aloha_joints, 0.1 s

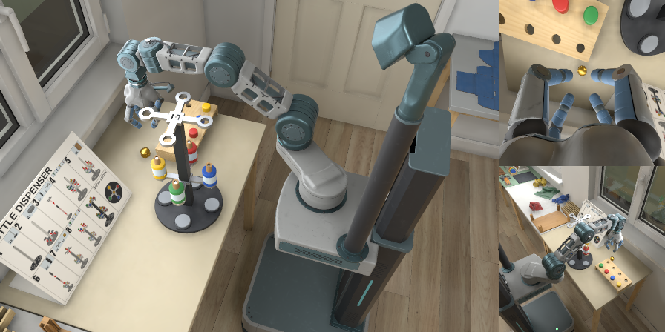R joints 44 -45 49 55 -1 77 -63, 685 -105 186, -1 0 -100, 43 90 0, 51, tips 0 -35 157, 35 0 158, 0 35 158, -35 0 158. Torso joints 583. Base. Camera 65 819 1281, 16 -60 -78, -96 -29 2
[0.767, -0.783, 0.848, 0.964, -0.014, 1.337, -1.091, 0.32, 0.000, -0.035, 0.157, 0.035, 0.000, 0.158, 0.000, 0.035, 0.158, -0.035, 0.000, 0.158, 0.583, 0.000, 0.000, 0.000]

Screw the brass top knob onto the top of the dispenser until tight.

[0.737, -0.761, 0.959, 0.936, -0.010, 1.246, -1.084, 0.32, 0.000, -0.035, 0.158, 0.035, 0.000, 0.158, 0.000, 0.035, 0.158, -0.035, 0.000, 0.158, 0.582, 0.000, 0.000, 0.000]
